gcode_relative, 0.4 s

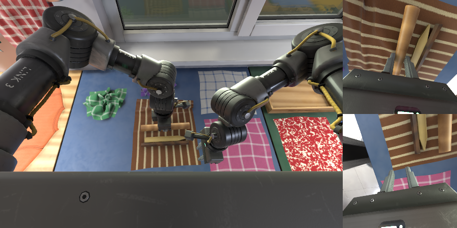R 282 -111 850, -1 19 -98, 100 6 0, 31. L 409 27 820, 0 0 -100, -100 -6 0, 26. Base. Head 0 62. Camera 115 0 1476, 47 0 -88, 0 -100 0

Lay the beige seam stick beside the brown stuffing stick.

T1 G91 G1 X-0.8 Y-1.5 Z0.0 A0.4 B0.0 C0.0 S30.9
T2 G91 G1 X-27.6 Y-0.2 Z1.3 A0.0 B0.0 C0.0 S22.9
